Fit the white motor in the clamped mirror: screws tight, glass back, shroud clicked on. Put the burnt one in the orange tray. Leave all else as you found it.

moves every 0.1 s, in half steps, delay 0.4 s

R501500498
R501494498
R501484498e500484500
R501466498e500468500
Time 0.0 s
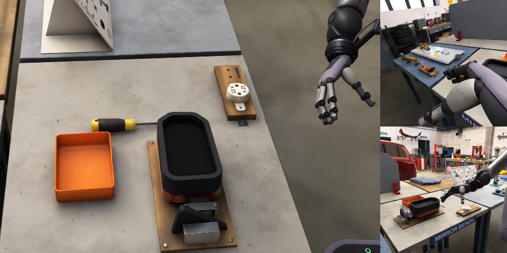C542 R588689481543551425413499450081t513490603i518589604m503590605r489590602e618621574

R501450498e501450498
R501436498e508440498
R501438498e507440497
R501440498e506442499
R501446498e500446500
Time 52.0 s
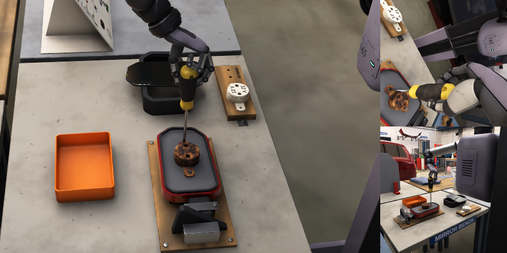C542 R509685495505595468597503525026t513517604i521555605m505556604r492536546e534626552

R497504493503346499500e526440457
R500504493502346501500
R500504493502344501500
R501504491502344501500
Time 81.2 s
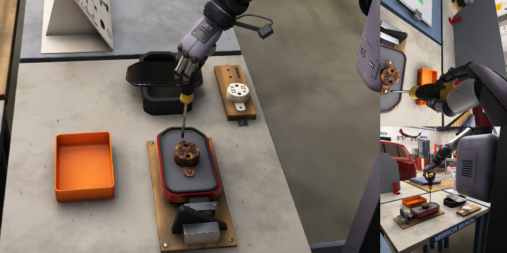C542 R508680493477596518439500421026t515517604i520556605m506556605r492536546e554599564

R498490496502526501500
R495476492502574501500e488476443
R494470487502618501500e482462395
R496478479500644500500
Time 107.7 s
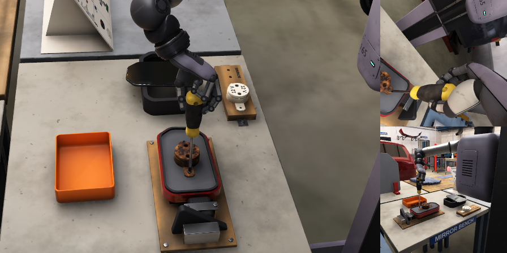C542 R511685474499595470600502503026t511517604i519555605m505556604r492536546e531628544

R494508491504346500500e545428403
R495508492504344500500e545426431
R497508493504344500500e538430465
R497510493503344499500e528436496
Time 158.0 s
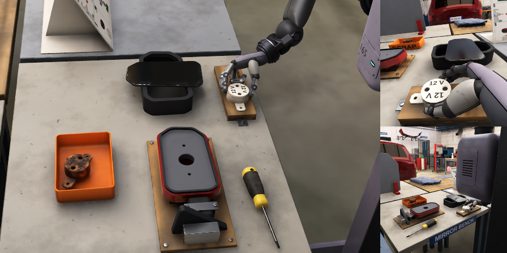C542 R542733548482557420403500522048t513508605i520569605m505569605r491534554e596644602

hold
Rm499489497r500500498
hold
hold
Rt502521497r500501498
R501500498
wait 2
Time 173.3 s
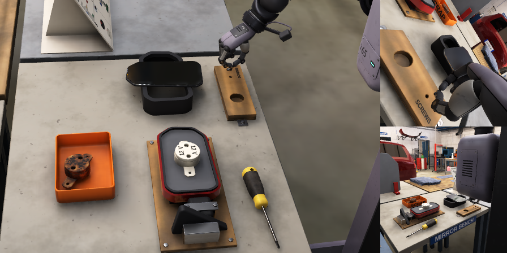C542 R538730568495600498408495462000t514528591i516544592m505537555r491535549e609636602

R445452368500494500500
R440468350500494500500
R440478341500494500500
R444482339502494501500
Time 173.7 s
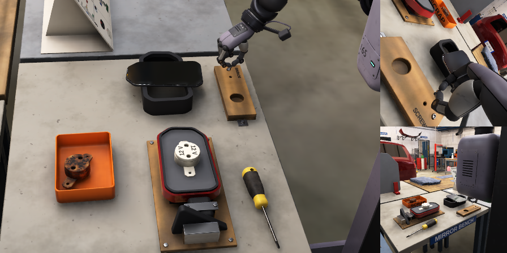C542 R536727563495600498408495461001t514528591i516544592m505538553r491535547e608635602

R451482336501494503500
R457482333501494503500
R460482332499494502500
R466482331500494500500e345526397
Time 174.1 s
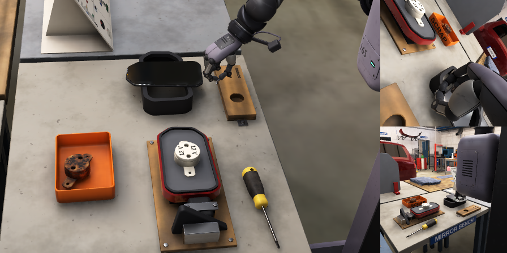C542 R526721539496600497409495458001t514528591i516544592m505538553r491535547e594643602

R468484330500494500500e359528378
R469484328500494500500e376524370
R471486330499494502500e394522360
R476504352499494502500e422524372
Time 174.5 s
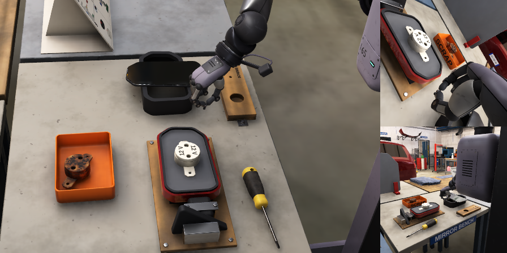C542 R518719512495600498411495455001t514528591i516544592m505538553r491535547e565649593

R485536390e451532397
R495552436e477536434
R500540469
hold
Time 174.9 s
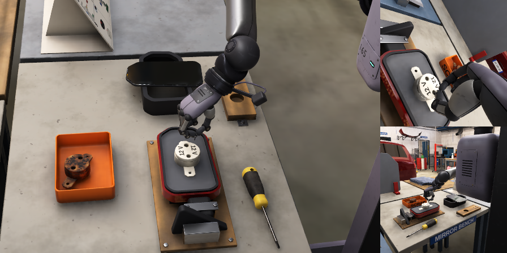C542 R512716484495600498412495452001t514528591i516544592m505538553r491535547e543653572

hold
hold
hold
hold
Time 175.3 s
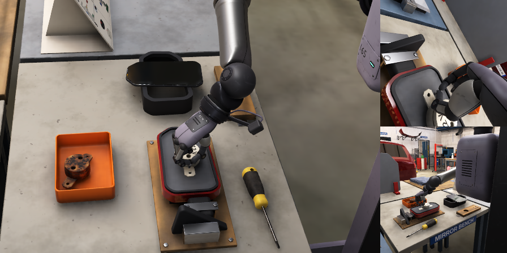C542 R510723473495600498413495451001t514528591i516544592m505538553r491535547e536658559

hold
R503498502
hold
hold
Rt500508495i501494497r500501499
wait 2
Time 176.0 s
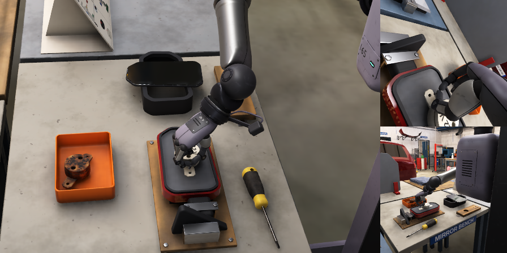C542 R510723473495600497413494451001t514528591i516544592m505538553r491535547e536659558

R501502498499500497500
R500506496498500492500
R500510496497500489500
R501510494497500489500
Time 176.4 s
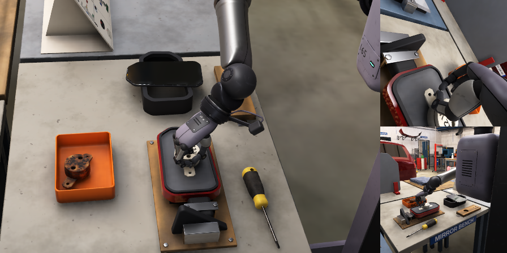C542 R510723473495600497413494451000t514528591i516545593m505538553r491536547e536659559

R502512497498500492500
R502512497
R501512498
R501512498501500498500
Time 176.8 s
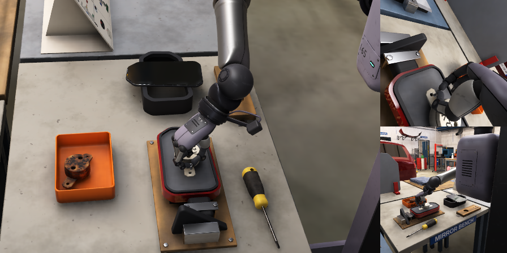C542 R510725473499600496413497451000t514528590i516545593m505538553r491536547e536659559

R503512499
hold
R501494498t501502501
hold
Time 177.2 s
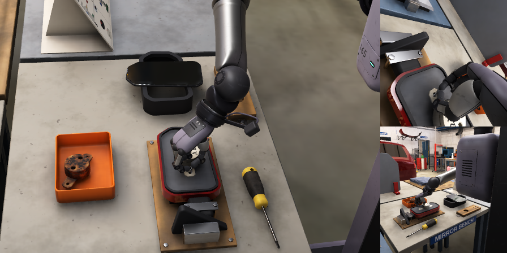C542 R510726472502600495413499451000t514529589i515545593m505538553r491536547e536659558

Rt501502501
Rr500500501
Rt501503500
hold
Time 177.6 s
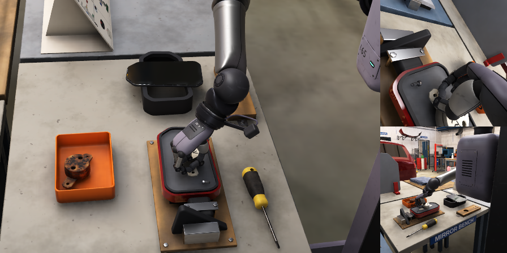C542 R511727473503600496413500451000t514532588i516541591m505537553r491536547e536660558

R503496499r500500499
R503492499t500501500i500498499m500500501r500499501
R503486499m500500503r500499502
R501482498499500502500t500499500i500499499r500499503
R500484500t501500500m500500503
hold
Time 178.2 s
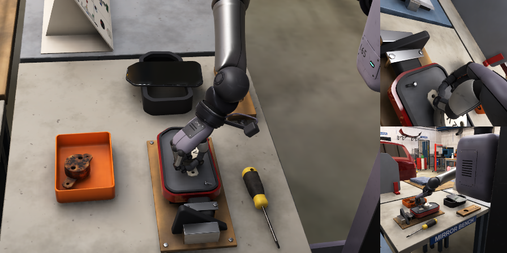C542 R511727473503600496413500451000t515533589i516541591m505537553r491536547e536659558

Rt500501500r500500501
R501498498i501498499
hold
hold
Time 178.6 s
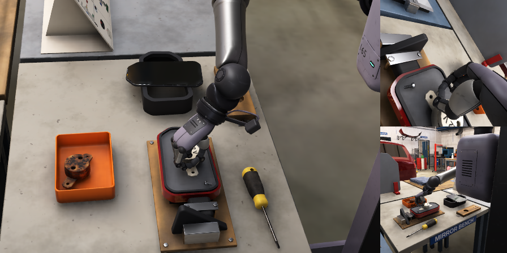C542 R511725473502600495413500451000t515532589i516542592m505537556r491535550e536658558

hold
R502472501491506499500
R501448506483514497500
R502442513474520496500
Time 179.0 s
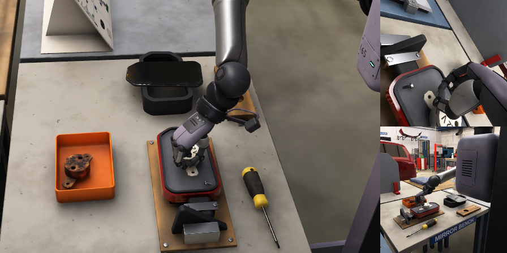C542 R511724473502600495413499451000t514532589i517542592m505537557r491535551e536657559

R502456520468526494500
R502474527459532494500e539520562
R501486536451538491500e553534570
R503496544447542491500
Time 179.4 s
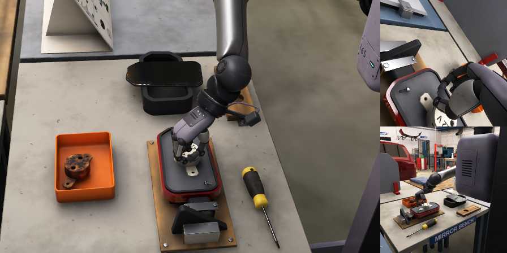C542 R510719473502599490411498455000t514532589i517542592m505537557r491535551e536656560

R503502549442546490500
R505504550441546489500
R506506548440548491500
R506506548440548491500
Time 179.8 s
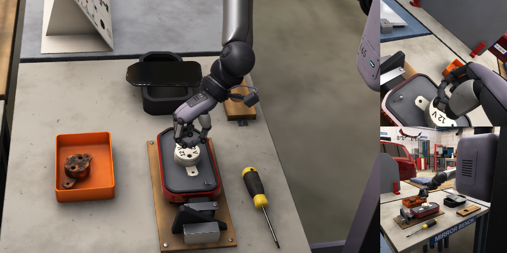C542 R511715477502594466404493474000t514532589i517542592m505537557r491535551e542658570

R506508544442546490500
R503504533459532494500
R502502515
hold
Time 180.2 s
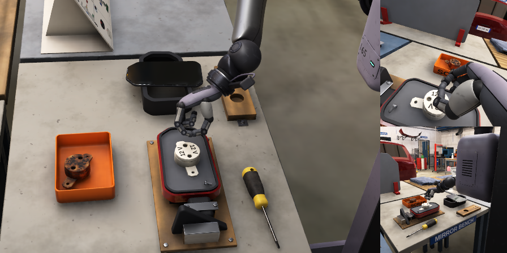C542 R511715485493577437400494503000t514532589i517542592m505537557r491535551e554664581

hold
hold
hold
Rt500500501i500499500m500499501
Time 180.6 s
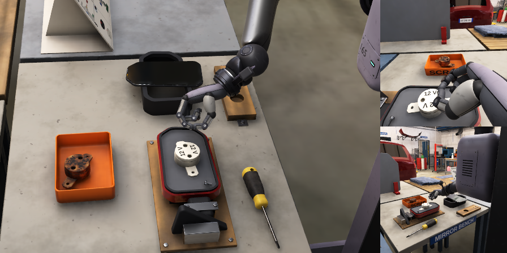C542 R511715490483562423402500521000t514532589i517542592m505537557r491535551e562667586

Rt501494507i499509509m499498510
Rt500479514i499527515m499505529r500499502
Rt499468514i502541512m499536545r500499503
Rt499465507i504536503m501548537r500499504
Ri502520497r500500503
Rt499488498i502508498m500521503r500500502
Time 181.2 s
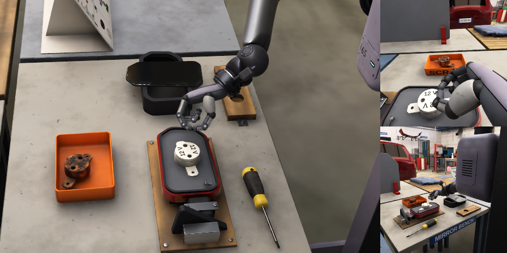C542 R511715489483562423402500521000t515529594i516547598m505535563r491535551e562667586

Rt499495498m500512499
Rt499498499
hold
Rm500502500
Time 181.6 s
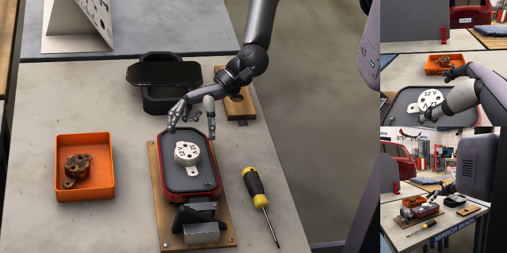C542 R511715489483562423402500521077t514493604i519584606m505580606r492534555e562667586

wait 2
R497514489498490499500t500509501i500495500m500494500
R493530481498478499500i500495500m500495500
R491542476498474499500i500497500m500495500
R492542479500478500500i500501499m500495500e493522484
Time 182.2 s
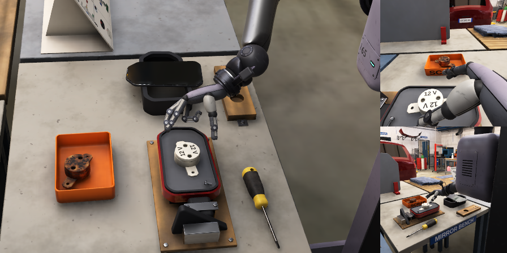C542 R511715489483562423402500521081t513490603i520588605m505590605r492534555e562667586

R495538481i500503498m500495500e496526483
R498532487500494500500i500505498m500499500
R499522490t500506501i500504499m500498500
Rt500500501i501505498m500499500
